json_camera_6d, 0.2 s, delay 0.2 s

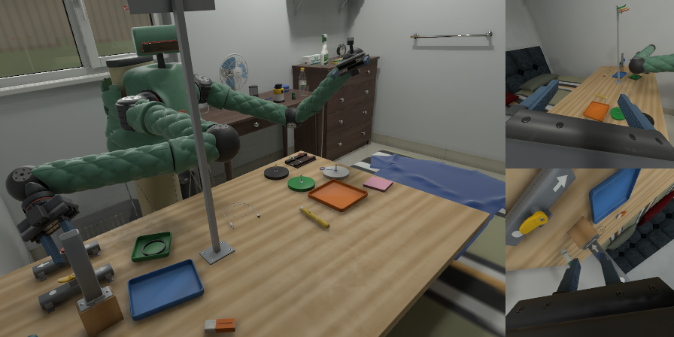R -403 182 676, 64 70 -32, 76 -63 14, 36. L 365 -372 1168, -35 48 -80, -82 26 52, 110. Base. Camera 555, -8 -90 -42
{"right": {"position": [-0.403, 0.182, 0.676], "rotation": [0.108, 0.335, 0.936, 0.763, -0.632, 0.138], "gripper": 0.036}, "left": {"position": [0.365, -0.372, 1.168], "rotation": [-0.458, -0.836, -0.304, -0.816, 0.259, 0.517], "gripper": 0.110}, "base": [0.000, 0.000, 0.000]}

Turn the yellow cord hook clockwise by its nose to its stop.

{"right": {"position": [-0.433, 0.182, 0.693], "rotation": [0.391, -0.063, 0.918, 0.751, -0.555, -0.358], "gripper": 0.036}, "left": {"position": [0.364, -0.373, 1.168], "rotation": [-0.458, -0.836, -0.303, -0.816, 0.260, 0.517], "gripper": 0.110}, "base": [0.000, 0.000, 0.000]}
